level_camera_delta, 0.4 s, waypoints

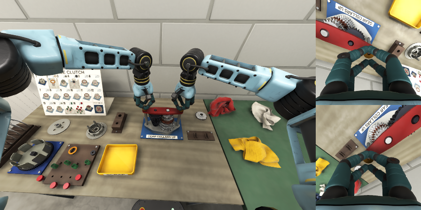R 116 366 360, 0 100 0, -74 -1 67, 0, tips 19 -4 129, 19 5 129, -19 5 130, -19 -6 130. L -64 365 368, -1 100 1, -93 0 -36, 0, tips 19 4 129, 19 -5 129, -19 -5 130, -19 6 130. Base. Head -2 45. Camera 562, 0 70 71, 100 0 0

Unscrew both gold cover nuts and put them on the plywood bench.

R500501501500500500500t500506498i500488494m500487493r500514493 L499501501499500500500t499492496i500512494m500513493r500487494 B500500500
